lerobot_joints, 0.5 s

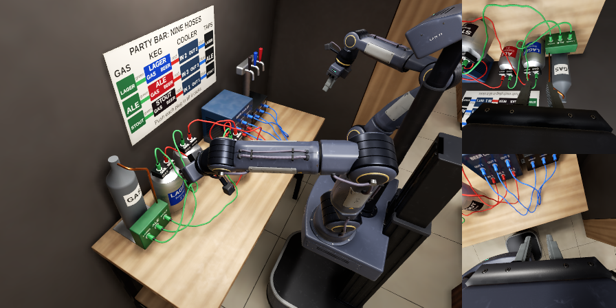R joints 44 -30 22 108 -4 78 -13, 276 -332 1163, 25 -5 -97, -21 -98 0, 31. L joints 26 0 5 91 11 50 132, 494 385 1157, 64 -17 -75, 26 97 0, 31. Torso joints 499. Base. Camera 106 814 1759, 36 -64 -68, -86 -50 1
{"right_j1.pos": 43.6, "right_j2.pos": -30.5, "right_j3.pos": 21.8, "right_j4.pos": 107.8, "right_j5.pos": -4.2, "right_j6.pos": 78.2, "right_j7.pos": -13.0, "right_grip.pos": 28, "left_j1.pos": 26.4, "left_j2.pos": -0.1, "left_j3.pos": 5.0, "left_j4.pos": 90.9, "left_j5.pos": 10.8, "left_j6.pos": 50.0, "left_j7.pos": 132.4, "left_grip.pos": 28, "t1.pos": 499.4, "forward.pos": 0.0, "left.pos": 0.0, "turn_left.pos": 0.0}

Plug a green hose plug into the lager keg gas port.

{"done": true}
